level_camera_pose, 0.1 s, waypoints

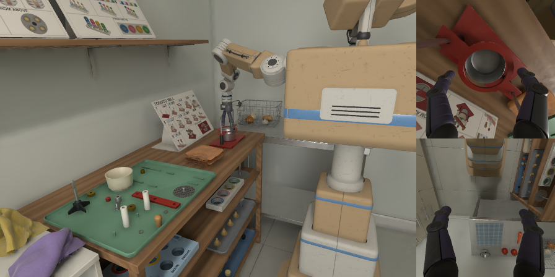R 607 190 1122, 0 100 0, -88 0 47, 126, tips 0 -74 146, 0 74 147. L 89 427 1425, 0 100 0, 29 0 -96, 120, tips 0 69 146, 0 -68 147. Base. Camera 518, -2 33 94, 100 5 0
R652547530500600500412500547126t500500500i500500500 L522607606500600500529500404120t500500500i500500500 B500500500

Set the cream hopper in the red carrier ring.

L519597603500600500530499405121t500501500
